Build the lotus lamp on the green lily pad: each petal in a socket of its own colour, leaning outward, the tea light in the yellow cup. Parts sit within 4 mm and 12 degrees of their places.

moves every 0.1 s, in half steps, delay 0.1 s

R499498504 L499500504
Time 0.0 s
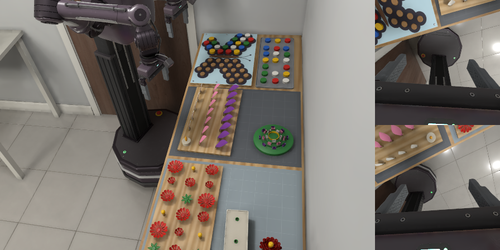C546 R451721504500600500446500416110e378634515 L471719598500600500446500416110e486620670

R499492504 L499494504
R499480502e504482499 L499480502e501482498
R499462502e504464499 L499462502e501464498
R499452504e504456501 L499452504e500458500
R499452504e506456502 L499452504e499460502
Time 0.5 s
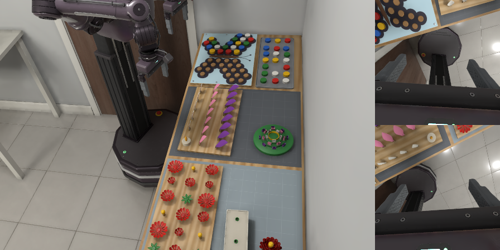C546 R451715504500600500446500416110e378630515 L471713598500600500446500416110e486616670

R499456504e506458502 L499458504e501460498
R499464504e505462497 L499466504e502462494
R499476502e506470495 L499478502e505468491
L499492502
hold
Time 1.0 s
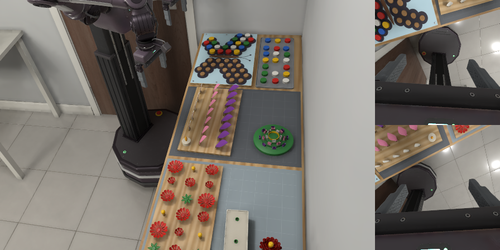C546 R451705504500600500446500416110e378619515 L471704598500600500446500416110e486605669

hold
hold
hold
B501499500
B503495501
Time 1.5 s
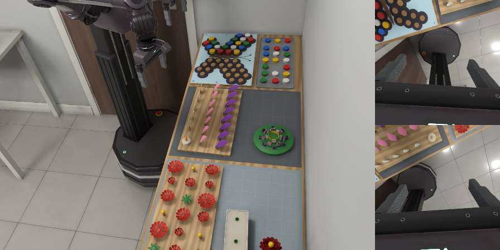C546 R451705504500600500446500416110e378619515 L471704598500600500446500416110e486605670

B505489502
B509483503
B512477503
B515471504
B518466505
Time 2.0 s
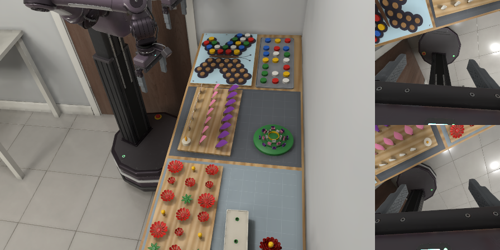C546 R452705495500600500447500415110e378619507 L470704589500600500447500415110e485605662

R496500499 B520461506
B522457507
B525453508
B527450508
B528447508
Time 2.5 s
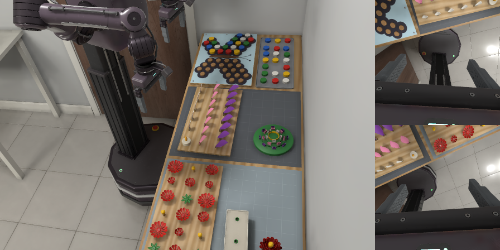C546 R453705470500600500449500414110e379619481 L469704564500600500449500414110e482605639

B529444509
B530442509
B531441509
B532440509
B532439510
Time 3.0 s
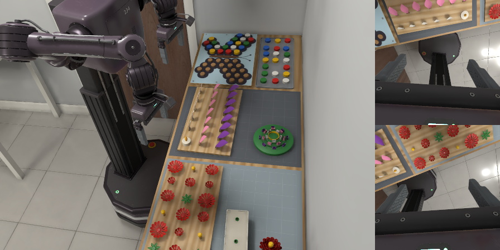C546 R456706435500600500452500412110e382619445 L468704530500600500452500412110e479605606

B531440510
B531441509
B530443508
B529445508
B527448509
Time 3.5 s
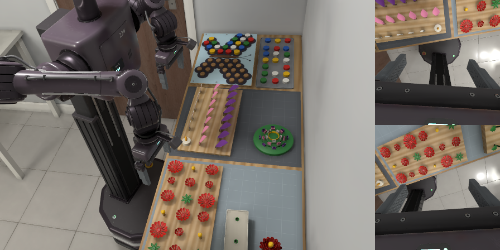C546 R460706396500600500455500410110e386619399 L469704492500600500456500410110e477605565

B526452508
B524456507
B521460506
B519464506
B516469505
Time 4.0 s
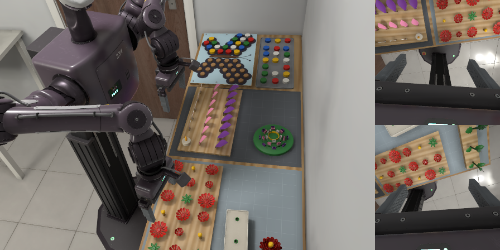C546 R464706371500600500458500409110e390619372 L471704467500600500458500409110e476605540

B513474504
B510480503
B507486502
B504492501
hold
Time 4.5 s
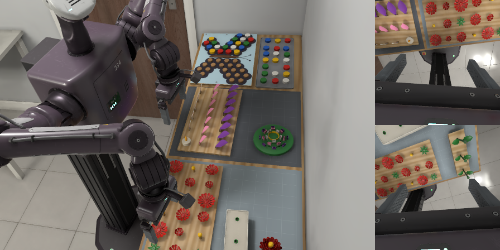C546 R466706360500600500459500409110e392619361 L471704456500600501459500409110e476605531

hold
hold
hold
hold
hold
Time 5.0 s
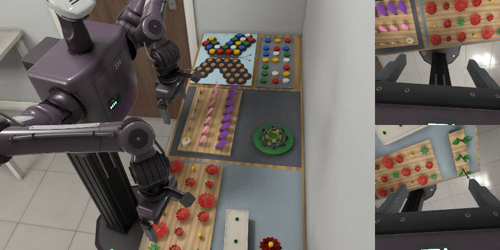C546 R466705361500600500459500409110e392619361 L471704457500600500459500409110e476605530

hold
hold
hold
hold
L499500502500498500500
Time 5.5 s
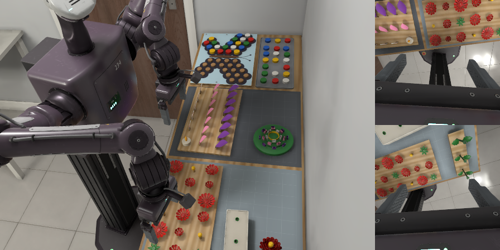C546 R466706360500600500459500409110e392619360 L471704456500600500459500409110e476605529

L500500500500496500500
L499500502500492500500
L499500502498488499500
L501502502498486501500
L502502501498482501500
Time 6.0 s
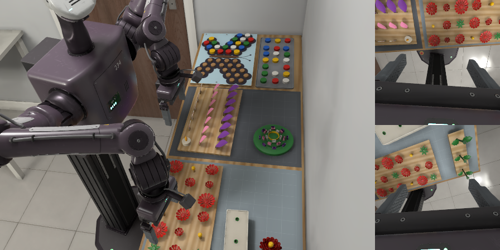C546 R466706360500600500459500409110e392619360 L472704456500600500466500406110e477605529

L502502499498476501500
L502504499498474501500
L504504499498470501500
L504504499498466501500
L504504499497464503500
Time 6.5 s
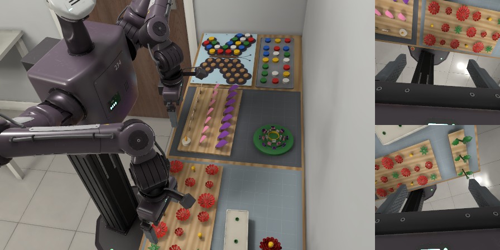C546 R466706360500600500459500409110e392619360 L473705455499600497491497400110e480607530

L504506499497460503500
L507508498497456503500
L507508498497454503500
L507508498497450503500
L509508498496448505500e513512504
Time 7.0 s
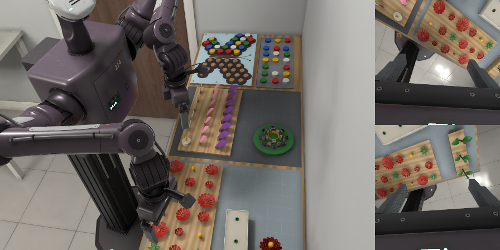C546 R466706360500600500459500409110e392619360 L475708454497600494532495406110e484611530

L511508499496444505500
L511510499496442505500
L511510499498440508500
L513512500498436508500
L513514500498434508500
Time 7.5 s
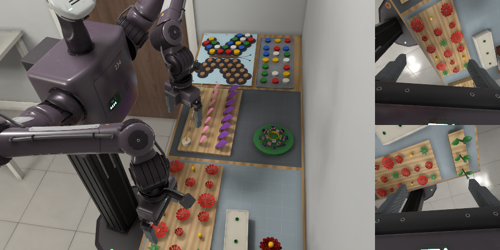C546 R466706360500600500459500409110e392619360 L478711452496599489578497438110e489615532

L513514500499432510500
L513514500499428510500
L512516501499428510500
L513516504499426510500
L515516506501424511500
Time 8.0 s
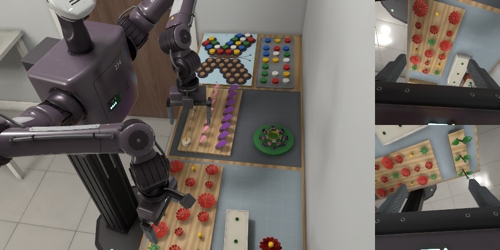C546 R466706360500600500459500409110e392619360 L483716452495599485599507509110e495624534

L515518506500424513500
L517520507500422513500
L517522507502420513500e513522504
L514522508502420513500
L514522510502420513500
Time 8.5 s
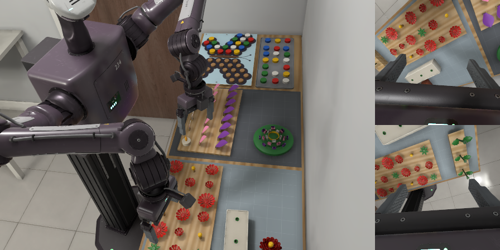C546 R466705360500600500459500409110e392619360 L488721453495598483570516570110e499630536

L515524513504420514500
L517524513504420514500
L514526515503420511500
L514526517505418512500
L512526516504420514500
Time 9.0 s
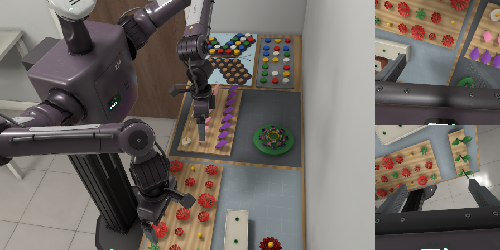C546 R466706360500600500459500409110e392619360 L492728456496598482498517598110e502638539

L513526518505422512500
L513526520505422512500
L511526520505422512500
L510526522505422510500
L510528522505424510500
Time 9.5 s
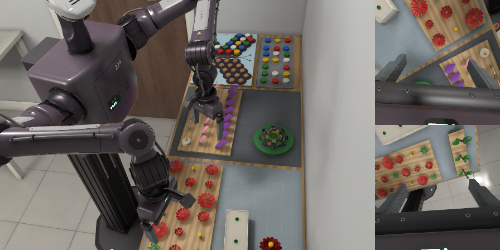C546 R466706361500600500459500409110e392619360 L496736461497599484428509569110e504646543

L510528524504428509500
L507526525506430508500
L507526525506430508500
L508524523504432507500
L505524524505436506500
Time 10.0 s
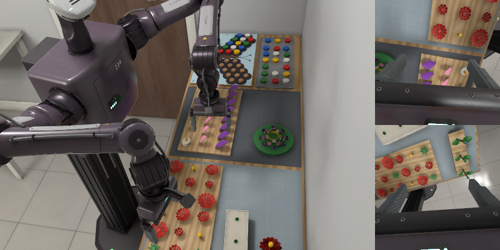C546 R466706361500600500459500409110e392619360 L499745468498599488400498501110e505654547

L503524526507438506500
L503524526507440506500
L503522524505442504500
L503520524505446504500
L502518523505448504500
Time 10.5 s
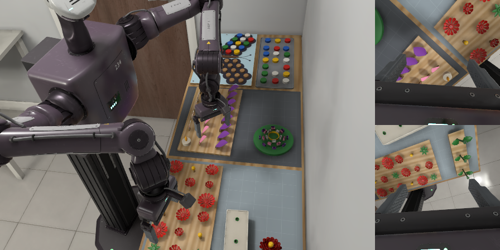C546 R466706361500600500459500409110e392619360 L500751474499600492413495450110e505658549

L500518523504452501500
L500516521504456501500
L500516521504458501500
L501514519504462501500
L499512518504466501500
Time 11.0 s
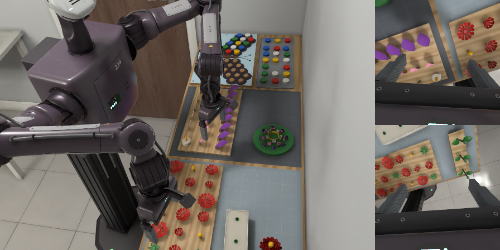C546 R466705361500600500459500409110e392619360 L501756480500600496443497418110e504662552

L497512516504470501500
L498510514502472501500
L500508513502476501500
L499506512502480499500
L497504510502484499500
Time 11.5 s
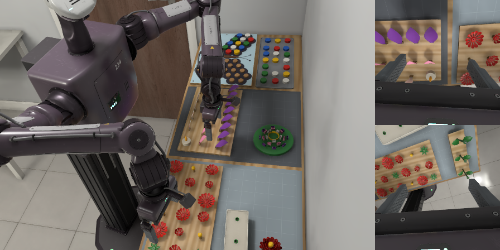C546 R466705361500600500459500409110e392619360 L501759483500600499468499405110e504665553

L498504508502488501500
L499502504500492500500
L499500504500496500500
hold
L498500501
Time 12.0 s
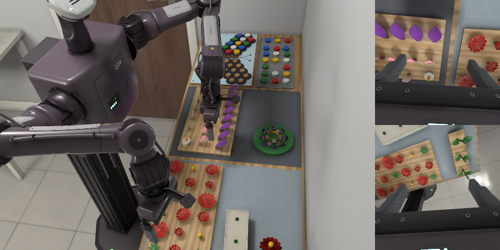C546 R466705361500600500459500409110e392619360 L501760485500600500476500403110e503666554

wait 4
L498498501
hold
L498498501
hold
hold
L499494502500500500460
L501490502499500498460
L506486502498500493460
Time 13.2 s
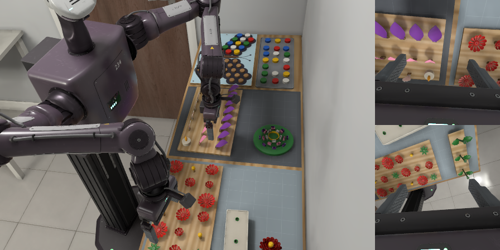C546 R466706361500600500459500409110e392619360 L501759485501600500476500403110e503665554

L510488503498500491500
L513506504499498489500
L516528503497498489460
L516552503496500486460
L515568504496500486468
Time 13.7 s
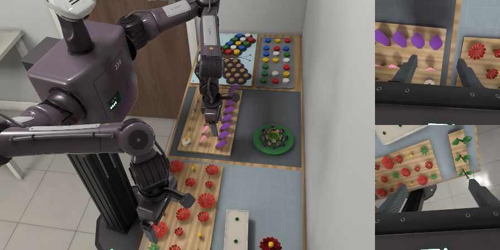C546 R466705361500600500459500409110e392619360 L505762485510600498477500403064e503666555

L512570503496500491500
L506564502498500493500e506524487
L502544501
L500522500
L498508501
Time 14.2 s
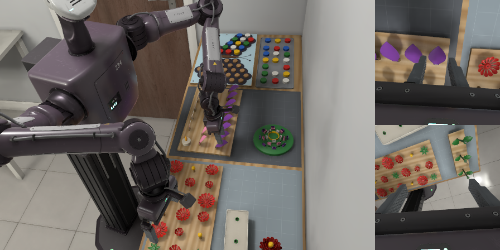C546 R466706361500600500459500409110e392619360 L508778486516599496477500403039e503674554

hold
hold
hold
L500506500
L500514500
L498522499
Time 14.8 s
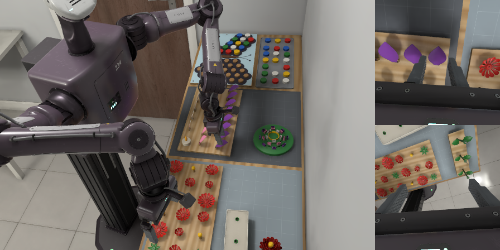C546 R466705361500600500459500409110e392619360 L508779486516599496477500403039e503674553

L498526501
L498522501
L498516501
L498510501500500500500
L498506499500500500496
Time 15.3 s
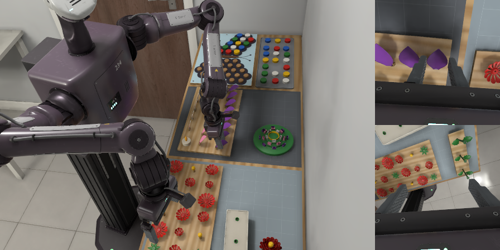C546 R466705361500600500459500409110e392619360 L507786486516599496477500403039e504677552

L500504500
L499502502
hold
L498500501500500500496
hold
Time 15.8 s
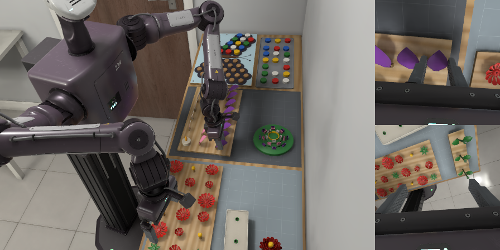C546 R466705361500600500459500409110e392619360 L508787485516599496477500403036e504678552

L498500501500500500496
L498498501500500500506
L498498501500500500506
L499498502500500500506
L499498502500500500506
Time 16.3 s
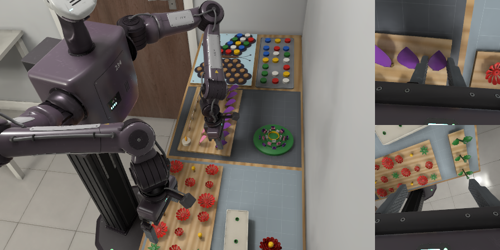C546 R466706361500600500459500409110e392619360 L507787485516599496477500403032e504678552

L499498502500500500506
hold
L498498499500500500506
hold
L498498501500500500506
hold
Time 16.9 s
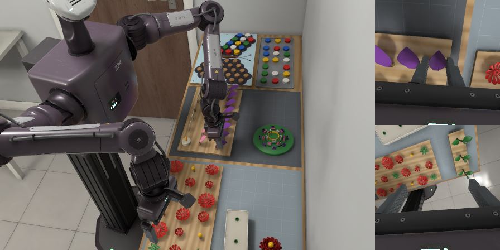C546 R466705361500600500459500409110e392619360 L507786485516599496477500403030e504678551

L499496502
L499486502
L500474500500498500506
L504452501e500474506
L515438504500494500500e499466512
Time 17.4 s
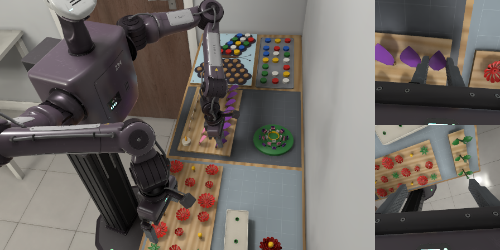C546 R466705361500600500459500409110e392619360 L508784486516599496477500403030e503677552

L542454514499484498500e493478517
R498500501 L570476523499472498500e494490515
L597490530499464498500e498490508
L615498534499458498500
L621500535499454496500
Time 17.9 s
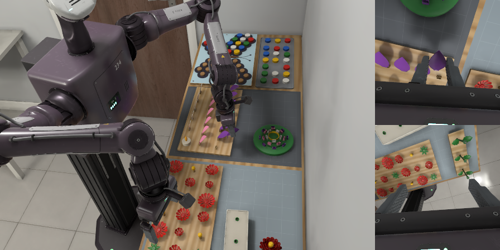C546 R466705361500600500459500409110e392619360 L526773491518598499501499400030e502671556

L620498537499454496500
L620498537499454496500
L621496535500454494500
L615496534502456494500e520530447
L605498533501460496500e516542444
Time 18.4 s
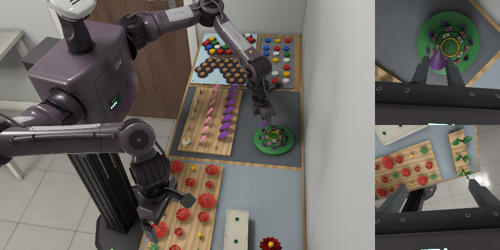C546 R466706361500600500459500409110e392619360 L558774500520598506541498409030e505673550

L576506526501470496500e513538448
L547512516501482496500e509532455
L522512509501492498500e505522468
L505508504e501516484
L498504501501498498500
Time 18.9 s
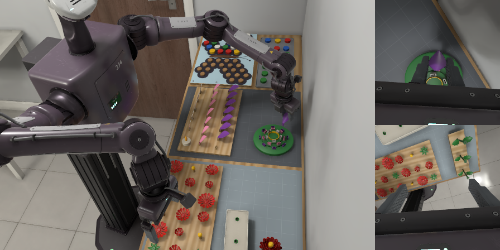C546 R466706361500600500459500409110e391619360 L577776506519597512562497422030e508681539

hold
L498498499
hold
hold
hold
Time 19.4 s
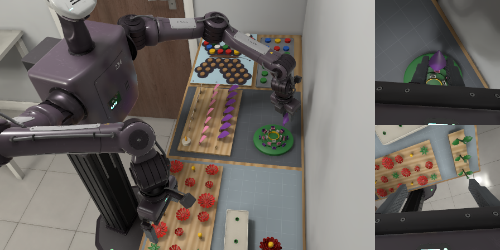C546 R466706361500600500459500409110e392619360 L577776506520597512563497422030e507682539

hold
hold
L496498499
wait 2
L498498501
L498502501498502501500
L497510503496504505500
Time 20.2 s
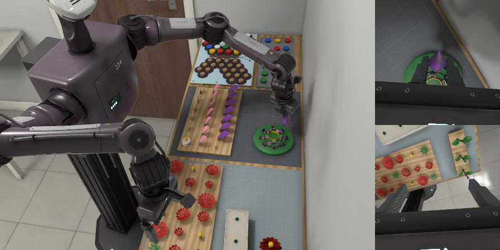C546 R466706361500600500459500409110e392619360 L577777506519597512562497422030e507682539

L499516504496502507500
L499520502496502507500
L498520501
L498516501
L498512501498500499500
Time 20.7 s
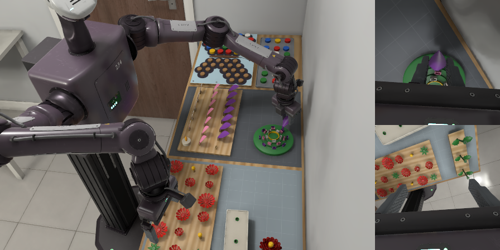C546 R466706361500600500459500409110e392619360 L577782506515599509561498421030e508685536

L496510501
L498508501500500500500e498516487
L498506499
L496504501
hold
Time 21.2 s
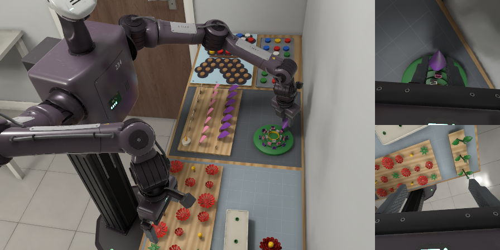C546 R466706361500600500459500409110e391619360 L577785506515599508561498421030e507688535

hold
L498498501500500500510
L498498501500500500509
hold
hold
hold
